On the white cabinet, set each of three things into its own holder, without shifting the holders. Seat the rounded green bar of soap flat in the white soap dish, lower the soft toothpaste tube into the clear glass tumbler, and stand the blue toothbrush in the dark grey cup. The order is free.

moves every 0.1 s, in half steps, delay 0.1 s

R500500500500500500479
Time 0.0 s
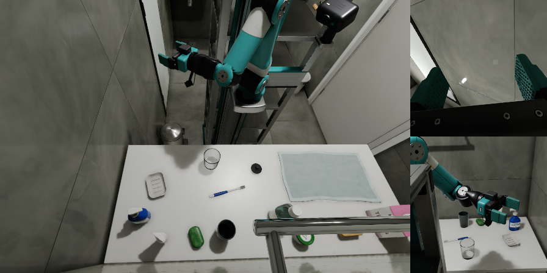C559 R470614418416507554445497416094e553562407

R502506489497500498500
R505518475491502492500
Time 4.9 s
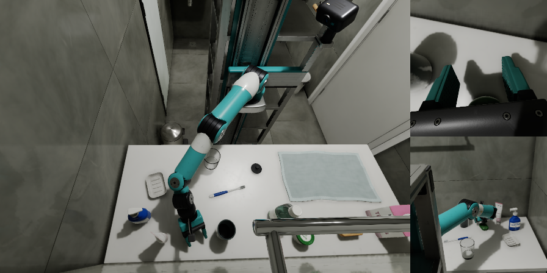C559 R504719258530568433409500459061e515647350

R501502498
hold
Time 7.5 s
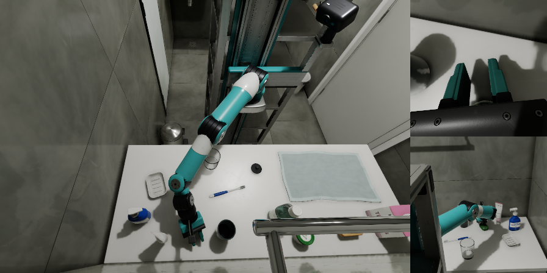C559 R504720257530568433409500459028e515649350

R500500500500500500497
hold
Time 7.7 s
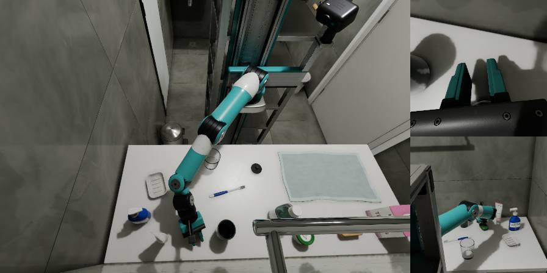C559 R504720257530568433409500459025e515649350

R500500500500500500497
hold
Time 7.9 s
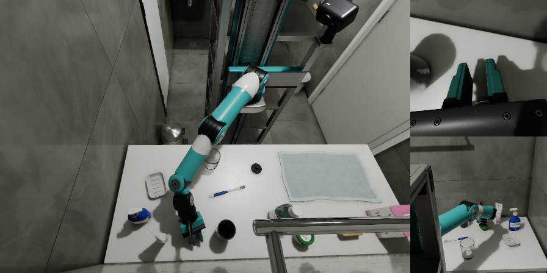C559 R504720257530568433409500459022e515649350

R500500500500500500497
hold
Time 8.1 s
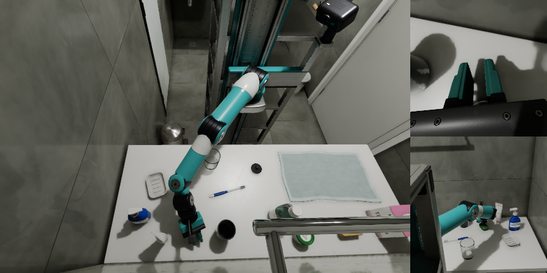C559 R504720257530568433409500459019e515649350

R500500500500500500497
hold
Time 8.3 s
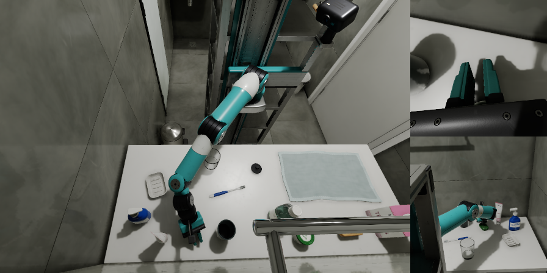C559 R504720257530568433409500459016e515649350

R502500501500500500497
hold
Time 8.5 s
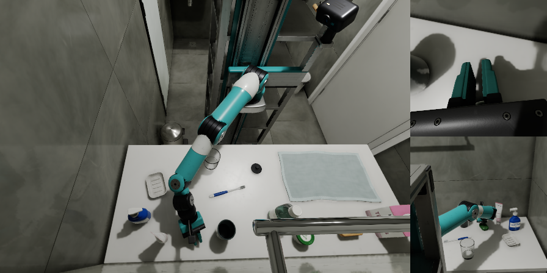C559 R504720257530568433409500459013e515649350

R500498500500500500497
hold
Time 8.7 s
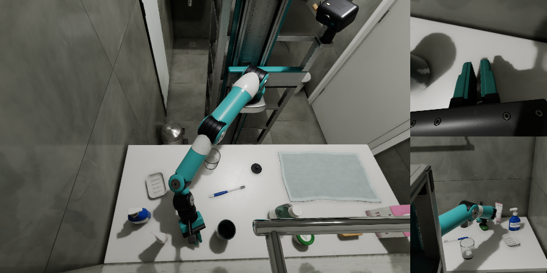C559 R504720257530568433409500459010e516649350

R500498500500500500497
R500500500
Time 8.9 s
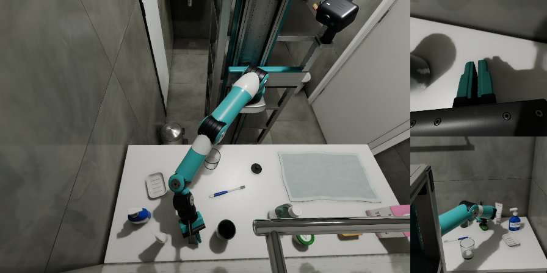C559 R504720257530568433409500459004e515649350

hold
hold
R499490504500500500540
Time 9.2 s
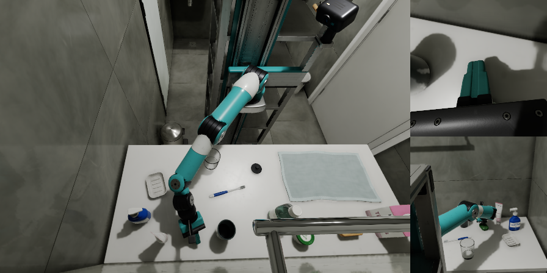C559 R504720257530568433409500459000e515649350

R495478511500500500540
R489462524502502501540
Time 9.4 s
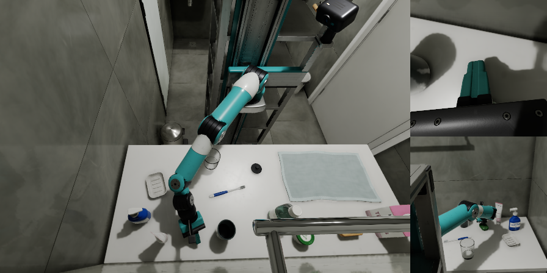C559 R504719257530568433409500459004e515648350

R484454535504502501540
R478452550506502502527
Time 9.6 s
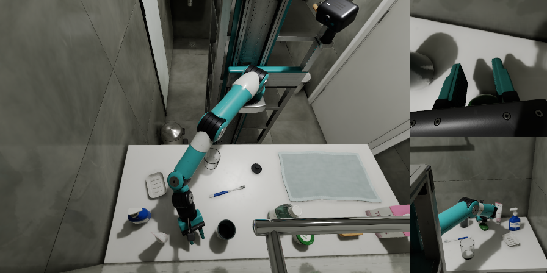C559 R503716259529569433408500460044e515642350

R472460566508504503500
R470472576509506504500
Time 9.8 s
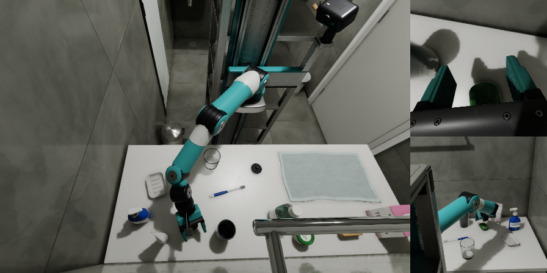C559 R500710264528570435408500461071e513633353

R471488572509504504500
R474498560508504503500
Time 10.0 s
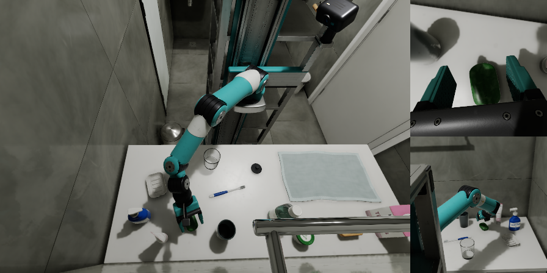C559 R497707273525573436407500463071e512624356

R481500545
R492502523
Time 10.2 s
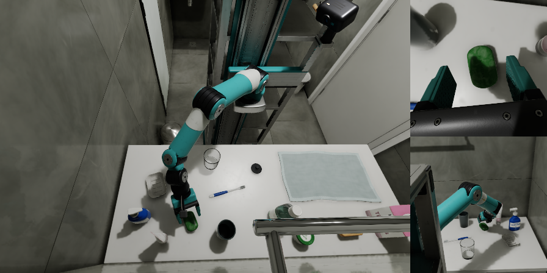C559 R494706280524575438407500464071e511620360

R497500508502500501500
hold
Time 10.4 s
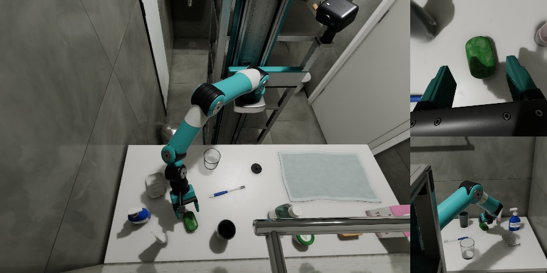C559 R493707283523575438407500464071e510618361

hold
R502512489500498500497
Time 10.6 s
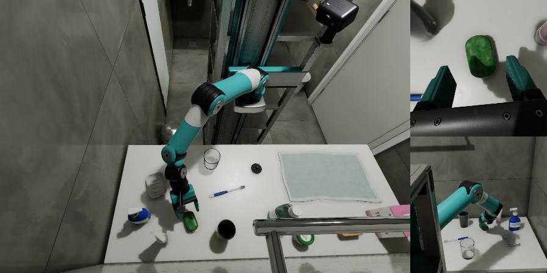C559 R493707283523575439407500465071e510618361

R506526480500494500500
R512540472500492500497
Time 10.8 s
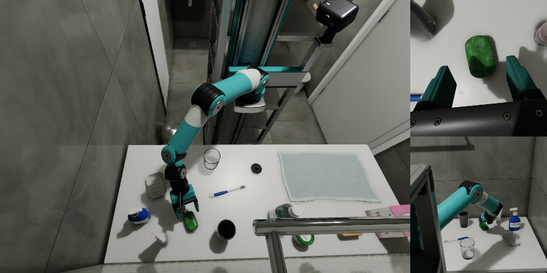C559 R493707282523575439407500464070e510619360

R514546468500490500497
R516546470500492500497
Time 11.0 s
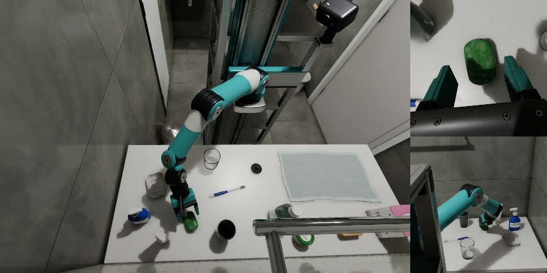C559 R494711279525576439408500461067e510624358

R511538476500494500497
R508526484500498500497
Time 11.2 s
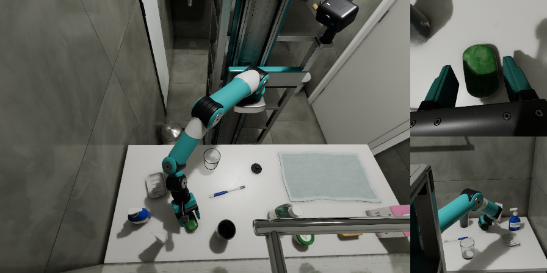C559 R496717276527576441409500458064e510631356

R505518489500500500496
R503506495
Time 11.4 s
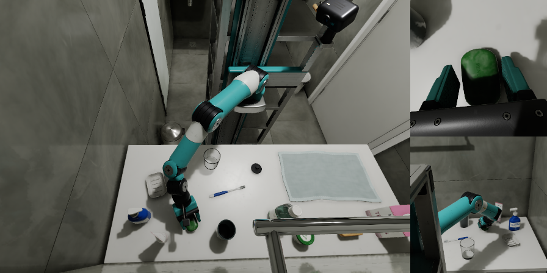C559 R497720274528576441410500457061e510635355

hold
hold
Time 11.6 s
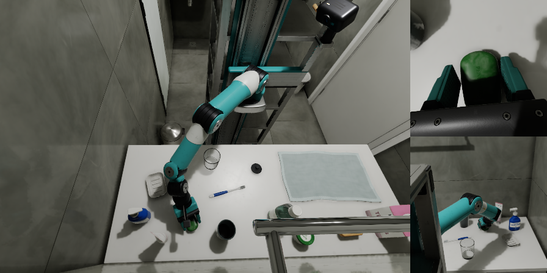C559 R497721273528576441410500457058e511636354

R499500502500500500497
hold
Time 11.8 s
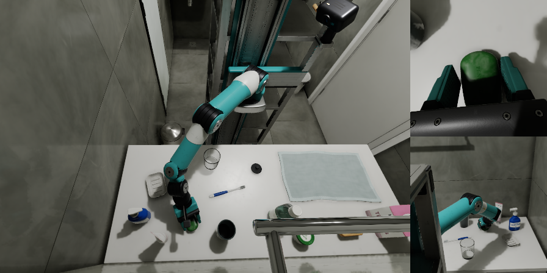C559 R497721273528576441410500457058e511636354

R500500500500500500497
hold
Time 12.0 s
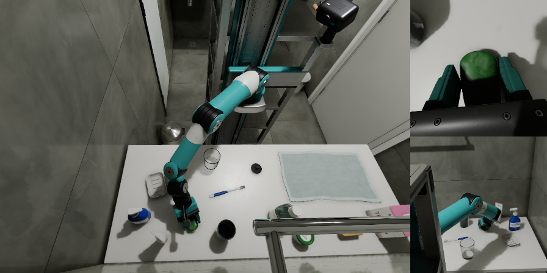C559 R497721273528576441410500457055e510636354

R500500500500500500497
hold
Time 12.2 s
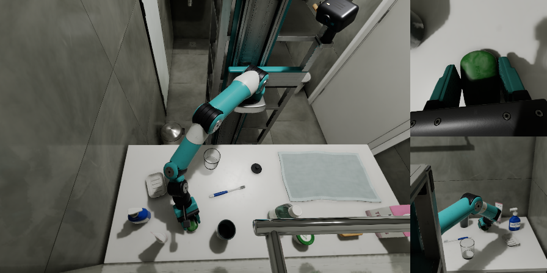C559 R497721273528576441410500457053e510637354

R500500500500500500497
hold
R502500501500500500497
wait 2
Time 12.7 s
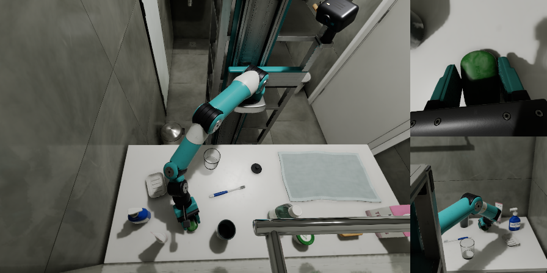C559 R497721273528576441410500457052e510636354

R500488500500500500497
R496474502
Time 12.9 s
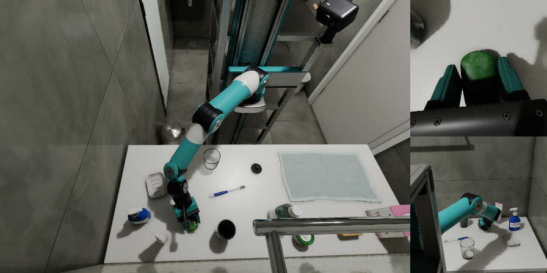C559 R497721273528576441410500457052e511636354

R486454510
R475442522500502500500
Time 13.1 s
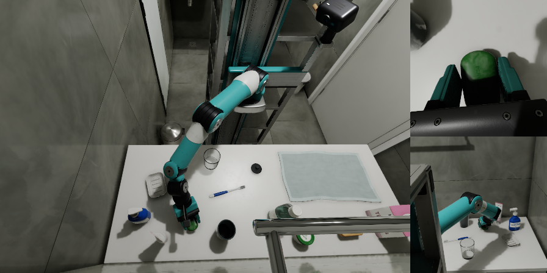C559 R497719273528576441410500457052e511634355

R460442538500504500500
R444450551500504500500
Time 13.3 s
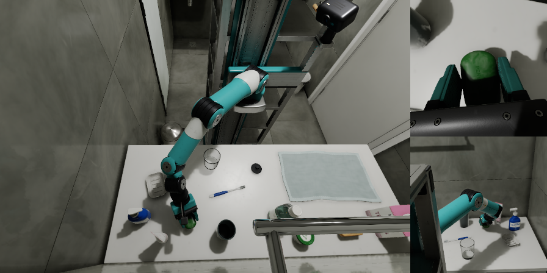C559 R494712276528576441409500458052e510629357

R431460562500504500500
R429468566500504500500
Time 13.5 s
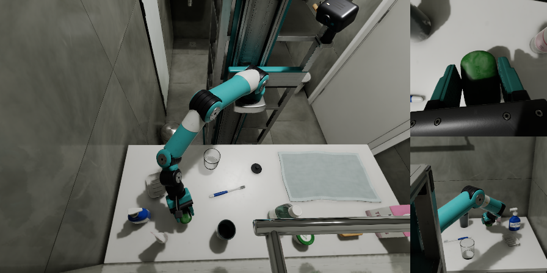C559 R488707281526576440409500459052e507624361

R425478568500506500500
R424486569500506500500
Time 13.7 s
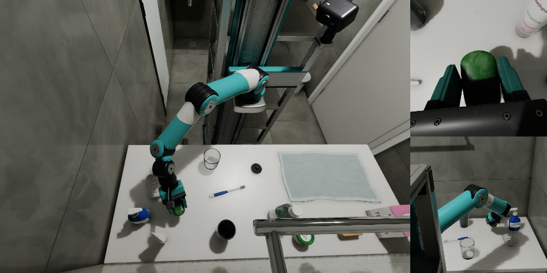C559 R481704288525576440408500461052e503621366

R427496569
R427504569500504500500
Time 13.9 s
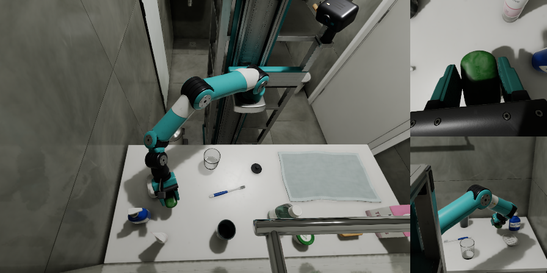C559 R473702295524576439407500463052e499620372

R431518562500506500500
R438528557
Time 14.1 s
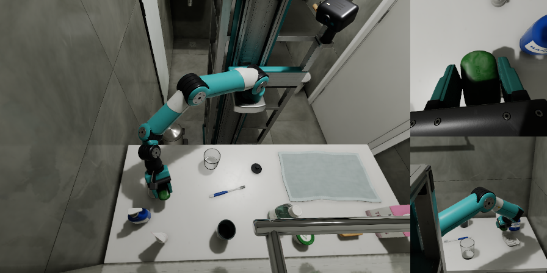C559 R465702303523576439407500464052e495622377

R452534542500504500500
R470532526
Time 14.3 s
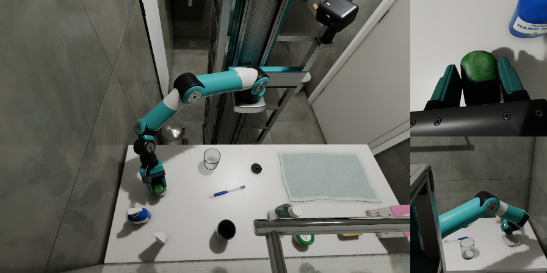C559 R458705309522576439406500466052e491626381

R488520511
hold
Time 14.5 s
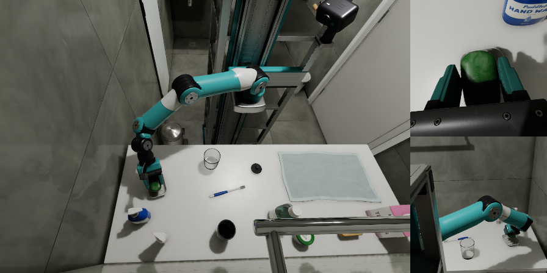C559 R454709312522575438406500467052e489630383

hold
hold
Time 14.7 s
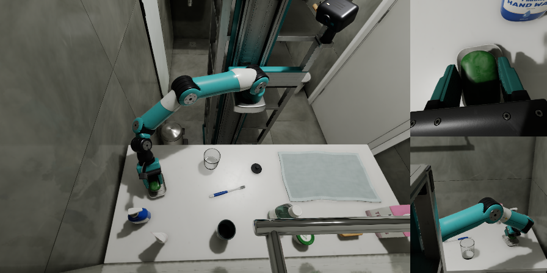C559 R454710313521575438406500467052e489631383

R500512500
R500524500
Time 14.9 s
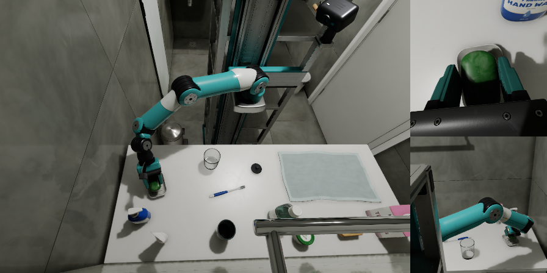C559 R454710313521576438406500467052e489631383

R500532500
R500532500
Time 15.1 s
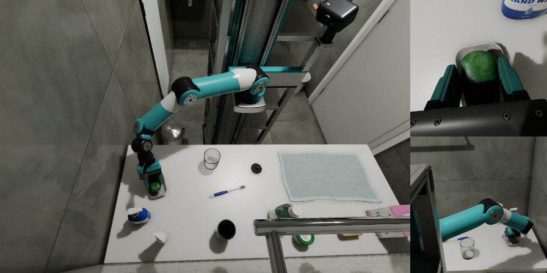C559 R454713313522576438406500467052e489633383

R500528500
R500518500500498500506
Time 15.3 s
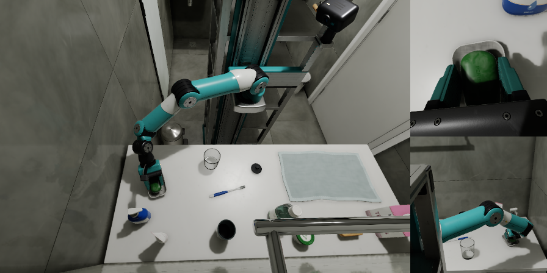C559 R453716313521576438406500467052e488636383

hold
hold
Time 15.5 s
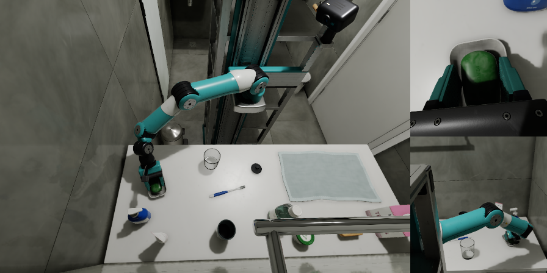C559 R453718313522575438406500466058e488638382

hold
R499488504
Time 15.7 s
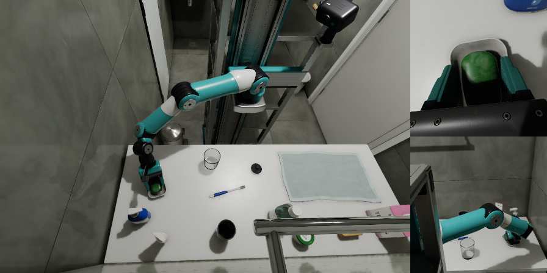C559 R453718313522575438406500466058e488638383

R499470509500502500500
R498442506500508500500
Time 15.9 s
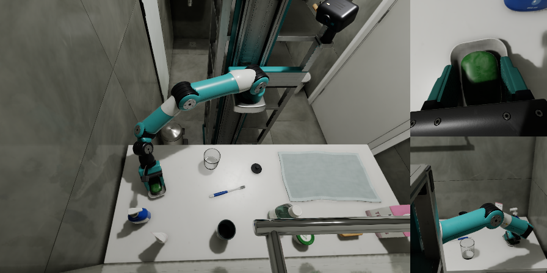C559 R453718313522576438406500466058e488637383

R502426501500514500500
R510418485497522501500
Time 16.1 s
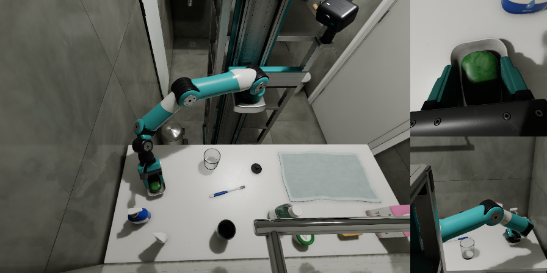C559 R453712314520576438405500469058e489631383

R518420469497530501517
R527432453498534499500
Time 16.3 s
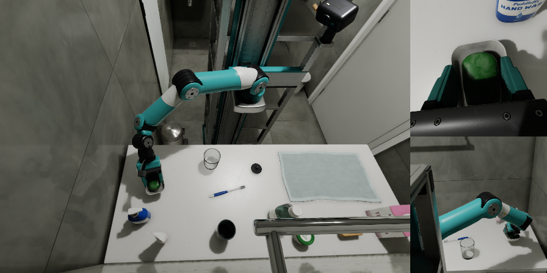C559 R454703313515575435403499477058e492621383

R531436444497536501500
R534442436497536501500
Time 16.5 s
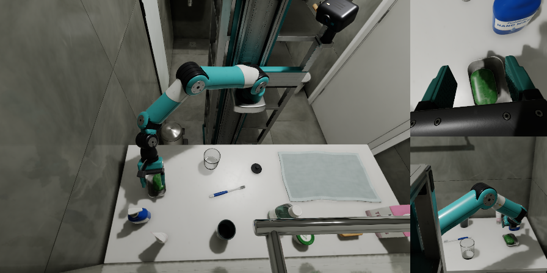C559 R457695308507574433401499489075e497612381

R536446433497536501500
R535452430497536501500
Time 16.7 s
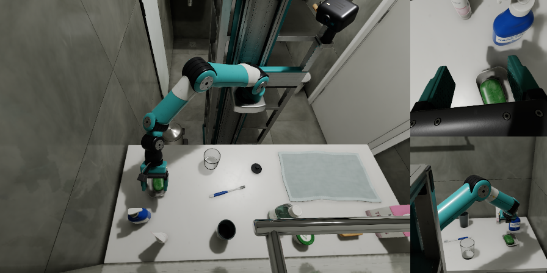C559 R460689301498574432400499503075e503605377

R534456429497534501500
R533462423497534501500
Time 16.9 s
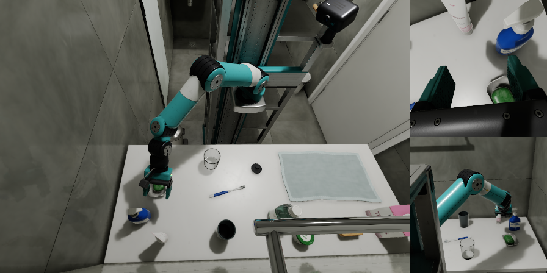C559 R464683293488573432401499516075e510601373

R533468419497536501500
R528482420497536501500
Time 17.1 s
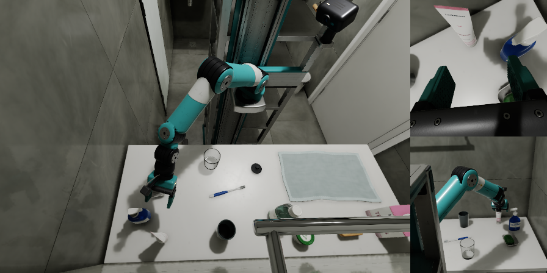C559 R467679285480572434404500529075e516599368

R520498427499532502500
R514508437499528502500
